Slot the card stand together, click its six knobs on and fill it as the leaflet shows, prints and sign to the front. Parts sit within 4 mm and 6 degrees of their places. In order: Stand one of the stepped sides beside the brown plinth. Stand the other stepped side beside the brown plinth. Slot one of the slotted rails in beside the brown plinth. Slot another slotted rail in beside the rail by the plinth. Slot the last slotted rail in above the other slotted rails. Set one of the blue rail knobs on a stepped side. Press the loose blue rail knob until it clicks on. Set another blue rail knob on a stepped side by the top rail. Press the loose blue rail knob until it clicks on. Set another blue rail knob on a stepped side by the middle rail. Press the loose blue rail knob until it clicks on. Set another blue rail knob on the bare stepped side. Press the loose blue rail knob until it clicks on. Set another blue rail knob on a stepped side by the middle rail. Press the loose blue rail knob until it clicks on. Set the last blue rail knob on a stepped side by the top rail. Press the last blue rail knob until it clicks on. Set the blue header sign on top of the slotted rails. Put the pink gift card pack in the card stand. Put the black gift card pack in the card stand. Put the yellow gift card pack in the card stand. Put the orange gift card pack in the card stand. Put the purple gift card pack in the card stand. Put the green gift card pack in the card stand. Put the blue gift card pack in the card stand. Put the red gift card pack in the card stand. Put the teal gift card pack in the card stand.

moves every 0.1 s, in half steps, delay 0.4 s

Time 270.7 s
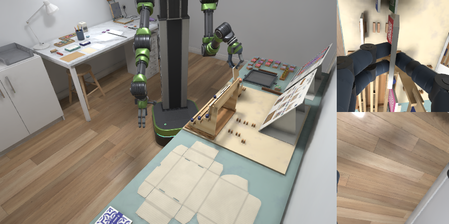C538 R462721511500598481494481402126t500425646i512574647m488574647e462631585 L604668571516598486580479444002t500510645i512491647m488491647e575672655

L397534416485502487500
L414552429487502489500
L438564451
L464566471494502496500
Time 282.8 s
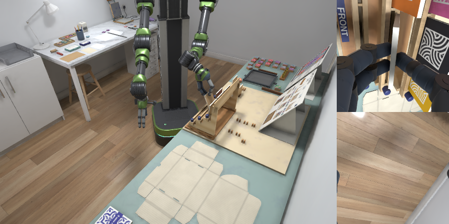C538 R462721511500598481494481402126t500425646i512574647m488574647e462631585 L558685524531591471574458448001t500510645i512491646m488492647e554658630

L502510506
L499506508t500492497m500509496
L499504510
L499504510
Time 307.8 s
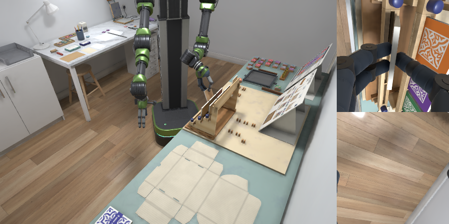C538 R462721511500598481494481402126t500425646i512574647m488574647e462631585 L561693548531591471575458448001t500510645i512491647m488491646e560670652

L502504502
L504508502500498500500
L502510504
L500508504
L499506508
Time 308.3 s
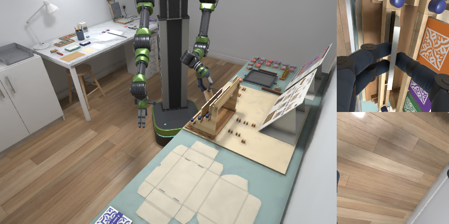C538 R462721511500598481494481402126t500425646i512574647m488574647e462631585 L561694547531591471575458448001t500510645i512491647m488491646e560670652

L499506510
L499504510502500502500
L503502510504500504500
L510498503511500513500
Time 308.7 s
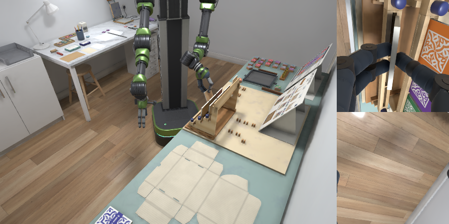C538 R462721511500598481494481402126t500425646i512574647m488574647e462631585 L561695548531591471575458449001t500510645i512491647m488491646e560670652

L520496494516500523500
L525494486520500526500
L529496482520500524500
L526500478515498511500
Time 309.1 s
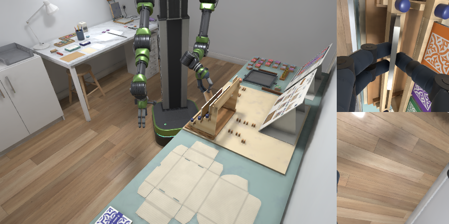C538 R462721511500598481494481402126t500425646i512574647m488574647e462631585 L561696549530591473576460448001t500510645i512491647m488491646e560671653

L522504476508498497500
L516510479501498486500
L511512483497500482500
L507510489495500484500
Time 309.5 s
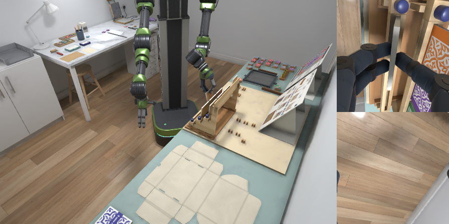C538 R462721511500598481494481402126t500425646i512574647m488574647e462631585 L564696547518597482580475445001t500510645i512491647m488491646e562669648

hold
hold
hold
hold
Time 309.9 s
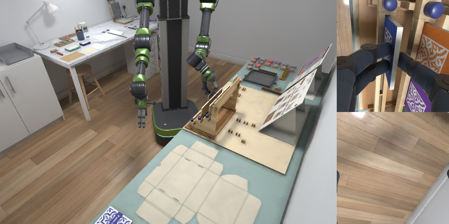C538 R462721511500598481494481402126t500425646i512574647m488574647e462631585 L567698543524596484579471445002t500510646i512491647m488491646e562667644

Lt500493497i500505498m500504499
Lt500498499i500502499m500501499
Lt500501500i500499500m500499500
Lt500502500i500498500m500498500
Lt500503499i500496500m500496500
Lt500504499i500495500m500495500
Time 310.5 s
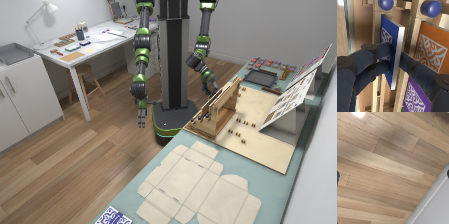C538 R462721511500598481494481402126t500425646i512574647m488574647e462631585 L567698543526595483578468446002t500511646i512492647m488491646e561667644

Li500495500m500495500
Lt500502500m500497501
L500492502
L502468504t500499500
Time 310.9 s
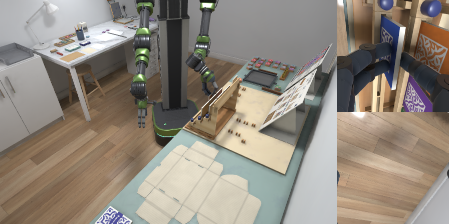C538 R462721511500598481494481402126t500425646i512574647m488574647e462631585 L567698543527595483578468446007t500514646i512490647m488489646e561667644

L504438504
L521406510502500504500
L542394519505500508500
L575418532509500513500
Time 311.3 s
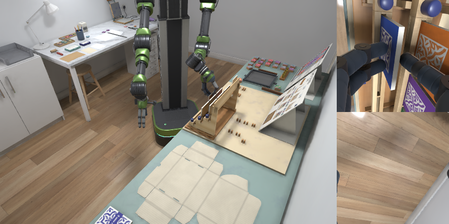C538 R462721511500598481494481402126t500425646i512574647m488574647e462631585 L567698543527595483578468446015t500517645i512485647m488485647e561667644

L604458546513502517500
L625500554516502521500
L633526558516502523500
L633542558514500523500
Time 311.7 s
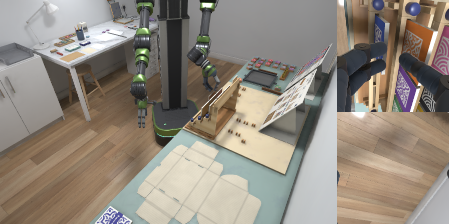C538 R462721511500598481494481402126t500425646i512574647m488574647e462631585 L569686544525595483578470446014t500516645i512485647m488485647e562666642

L629552558514500523500
L614564551512500521500
L596572543511500517500
L565574531
